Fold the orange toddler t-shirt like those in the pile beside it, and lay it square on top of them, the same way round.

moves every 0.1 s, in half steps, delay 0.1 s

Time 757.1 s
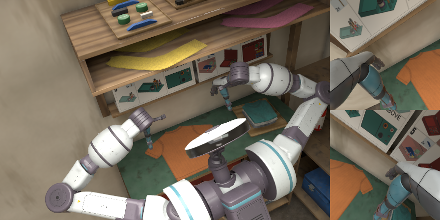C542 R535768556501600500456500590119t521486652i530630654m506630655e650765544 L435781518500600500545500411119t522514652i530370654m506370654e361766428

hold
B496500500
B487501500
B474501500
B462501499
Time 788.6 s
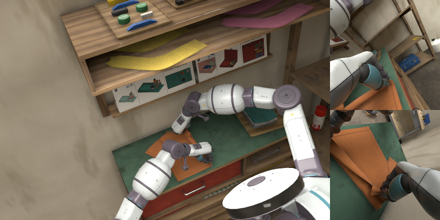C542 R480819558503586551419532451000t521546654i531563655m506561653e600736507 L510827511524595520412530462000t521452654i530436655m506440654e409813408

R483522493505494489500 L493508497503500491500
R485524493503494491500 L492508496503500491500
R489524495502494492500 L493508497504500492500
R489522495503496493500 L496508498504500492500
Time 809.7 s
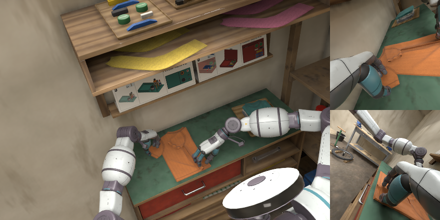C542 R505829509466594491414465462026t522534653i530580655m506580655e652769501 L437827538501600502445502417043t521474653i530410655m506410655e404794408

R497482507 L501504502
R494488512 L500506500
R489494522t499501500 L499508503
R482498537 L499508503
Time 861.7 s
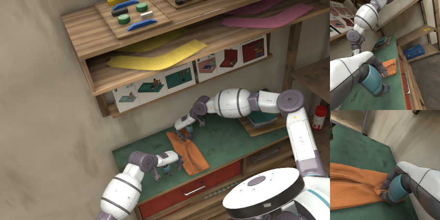C542 R483831554503600500401503511001t521542654i530563655m506563654e607746509 L468818492513598513427519434028t521466653i530418654m506418654e391798373

Rt500507500
R500500500t501509498i499494498m500497499
Rt502522492i499485494m501492496
Rt504534486i498477490m501488494
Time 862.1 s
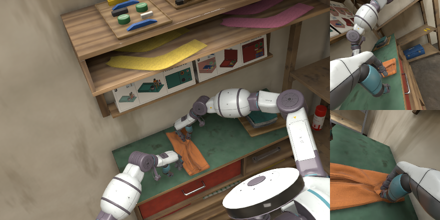C542 R483831555503600500401503511000t521544654i530563655m506562655e606746509 L468818492513598513427519434028t521466653i530418654m506418654e391798373

Rt505538483i498475488m501488493
hold
hold
hold
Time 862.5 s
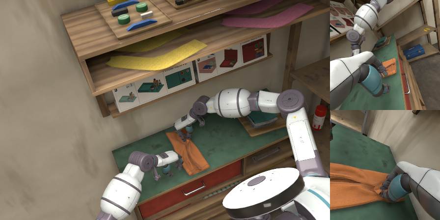C542 R483831555503600500401503511000t521545654i531562655m504558653e606746509 L468818492513598513427519434028t521466653i530418654m506418654e391798373

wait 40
R499492498504496502500
R498484497508492504500
R495480496509490506500
R494480495510490508500
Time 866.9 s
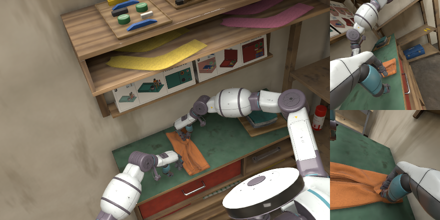C542 R482828554501600503400501507000t521545654i531562655m504558653e608745509 L468818492513598513427519434028t521466653i530418654m506418654e391798373

R491480494510490508500
R491480494509490506500
R488480494511488505500
R485480493513488505500
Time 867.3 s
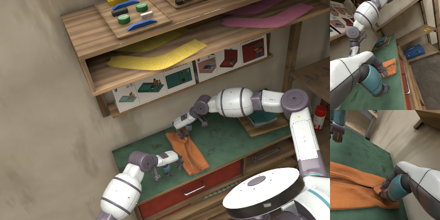C542 R480824553496599511400496499000t521545654i531562655m504558653e610745509 L468818492513598513427519434028t521466653i530418654m506418654e391798373

R482482491513486505500
R480482489514486503500e492490498
R475484488514486503500e486486497
R472484488514488503500e486488497
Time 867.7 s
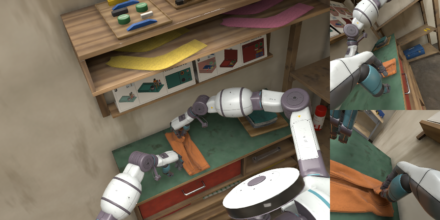C542 R476820552491597520401493488000t521546654i531562655m504558653e610744509 L468818492513598513427519434028t521466653i530418654m506418654e391798373

R475490488513488501500 Le497492499
R476490490511488502500
R485494493
R496498498503498501500
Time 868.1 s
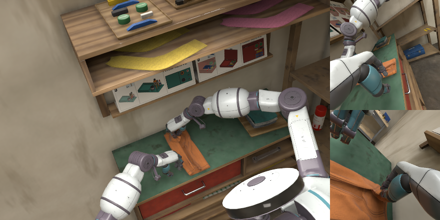C542 R470818550488595528402493479000t521546654i531562655m504558653e607742508 L468818492513598513427519434028t521466653i530418654m506418654e390796373

hold
R500500500
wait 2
R493498497500498500500
R483498493502494499500
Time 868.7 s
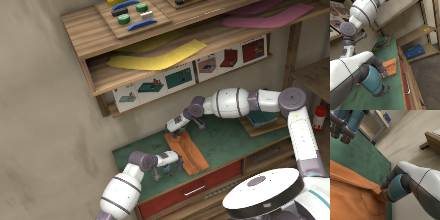C542 R470817550487595528403494479000t521546654i531562655m504558653e607742508 L468818492513598513427519434028t521466653i530418654m506418654e390797373

R473498489504492499500
R469500487504492499500
R471500486504492499500
R471500486505492497500
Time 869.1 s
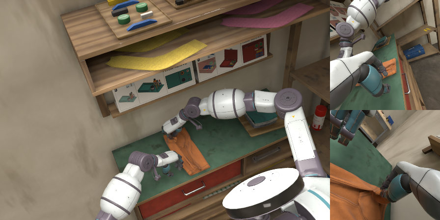C542 R464817547486594530404495473000t521546654i531562655m504558653e603743509 L468818492513598513427519434028t521466653i530418654m506418654e390797373

R472500488505492497500
R471502486504492495500
R475506488503492493500
R478508489503494493500
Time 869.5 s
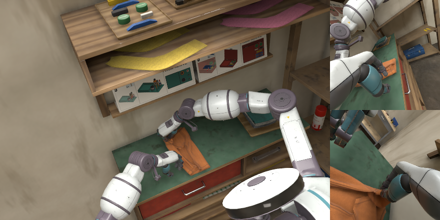C542 R458817545488594532406499467000t521546653i531562655m504558653e596743509 L468818492513598513427519434028t521466653i530418654m506418654e390797373

R480512489503494493500
R483512493503496493500
R492508496501498497500
R507500503498502504500
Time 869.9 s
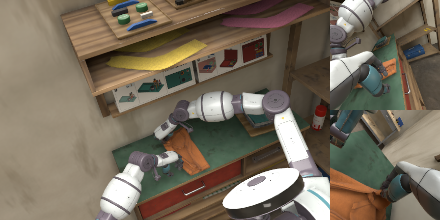C542 R454820543491594533407504463000t521546653i531562655m504558653e589743508 L468818492513598513427519434028t521466653i530418654m506418654e390797373

R518496509495506506500
R522496511495506506500
R521498510496506508500
R521498510494508509500
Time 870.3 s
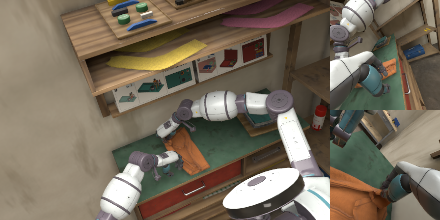C542 R458819544488594531406499467000t521546653i531562655m504558653e594744509 L468818492513598513427519434028t521466653i530418654m506418654e390797373

R522498511491510508500
R524500510490510510500
R527506511487512509500
R526508513485514510500
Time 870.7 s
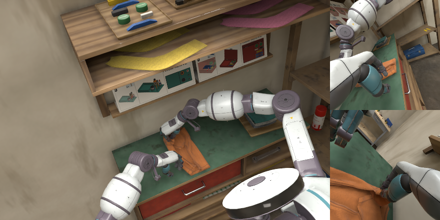C542 R463819546483596524404489476000t521546653i531562655m504558653e603747510 L468818492513598513427519434028t521466653i530418654m506418654e390797373

R526512513484516509500
R525516512483516507500
R521516510484514509500
R517516507486512507500
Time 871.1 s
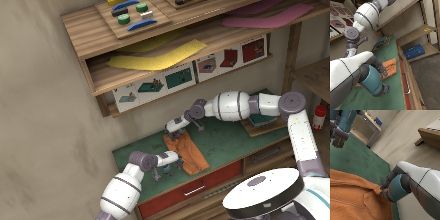C542 R468822548480597516402482487000t521546653i531562655m504558653e608750510 L468818492513598513427519434028t521466653i530418654m506418654e390797373

R516514506487510506500
R513514505491508504500
R512514506492506503500
R508512504492506503500
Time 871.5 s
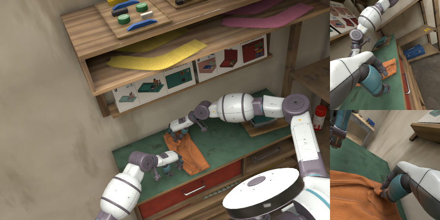C542 R471825549477597509403478496000t521546653i531562655m504558653e613754511 L468818492513598513427519434028t521466653i530418654m506418654e390797373

R505510504492506503500
R505510504492506503500
R504508502
hold
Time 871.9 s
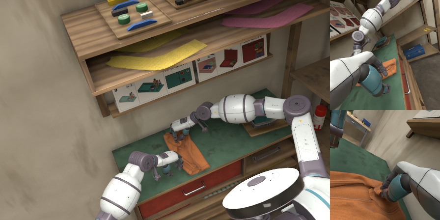C542 R472827550476597505403476502000t521546653i531562655m504558653e614756511 L468818492513598513427519434028t521466653i530418654m506418654e390797373

hold
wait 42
R498498501
R496494505501500502500
R496494508
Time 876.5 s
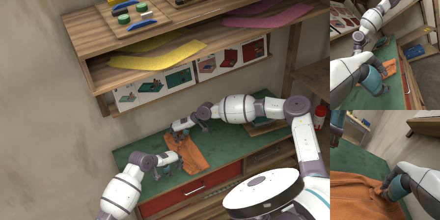C542 R472827550475597505403475502000t521546653i531562655m504558653e614756511 L468818492513598513427519434028t521466653i530418654m506418654e390797373

R496496508501498502500
R497500507502498503500
R498502508502498503500
R500504507502498503500
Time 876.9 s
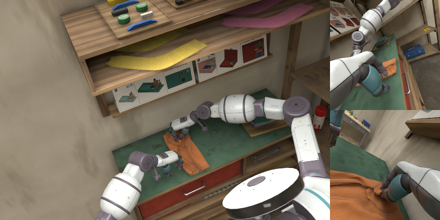C542 R471826552473596506404473500000t521546653i531562655m504558653e614759511 L468818492513598513427519434028t521466653i530418654m506418654e390797373

R502508506
R503510505499500503500
R505508504
R504506502501498502500
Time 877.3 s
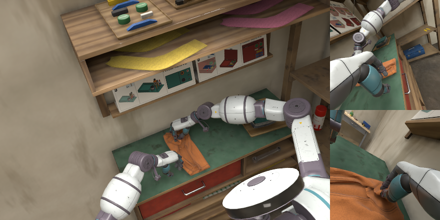C542 R471828553472596506404472499000t521546653i531562655m504558653e615761512 L468818492513598513427519434028t521466653i530418654m506418654e390797373

hold
hold
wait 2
Rt504531487i498480491m503494496
Rt502514494i499495497m501505499
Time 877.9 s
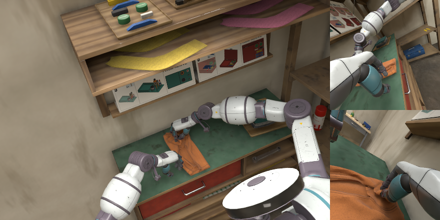C542 R472828553471596506404471498000t521546653i531562655m504558653e615762512 L468818492513598513427519434028t521466653i530418654m506418654e390797373

Rt501497499i499511500m501517501
Rt500490500i500516501m500518501
Rt501488501i500520500m501518501
Ri500511499m501508500
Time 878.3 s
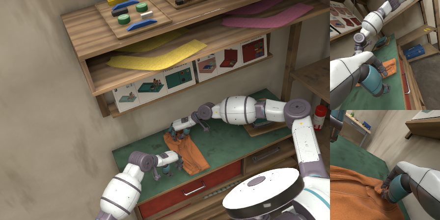C542 R472828553471596506404471498012t521542653i530574655m505575654e615762512 L468818492513598513427519434028t521466653i530418654m506418654e390797373

Rt500497500i500503499m500502500
Ri500498500
Rt500501500
Ri500498500
hold
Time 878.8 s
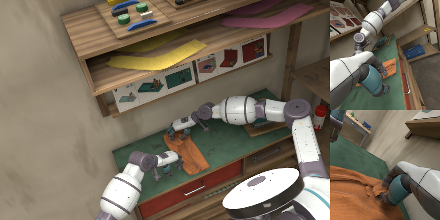C542 R472828553471596506404471498022t521536653i530580655m506579654e615762512 L468818492513598513427519434028t521466653i530418654m506418654e390797373

R500498500
hold
R500496500
R500494500
R500494500
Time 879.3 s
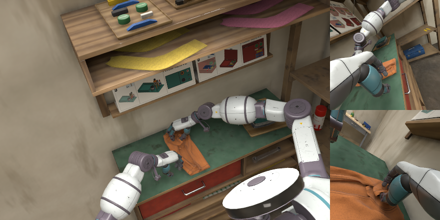C542 R472828553471596506404471498022t521537653i530579655m506579654e615762512 L468818492513598513427519434028t521466653i530418654m506418654e390797373

R500492500502500499500
R500488500503498498500
R502484499505496497500
R505482497507496495500
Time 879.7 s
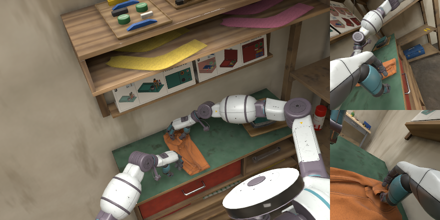C542 R472826553472596507404472497022t521537653i530579655m506579654e615760511 L468818492513598513427519434028t521466653i530418654m506418654e390797373

R508480497507496495500
R511480498507496495500
R513480498505494494500
R515482497505492494500
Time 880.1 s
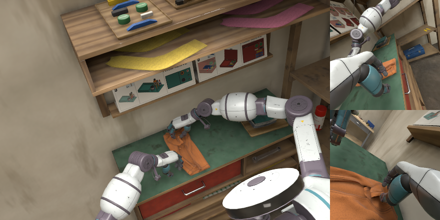C542 R474822553475596512403476492022t521537653i530579655m506579654e616755511 L468818492513598513427519434028t521466653i530418654m506418654e390797373

R521484495505490494500
R528484495503490493500
R535482495501490494500
R540484494500488493500
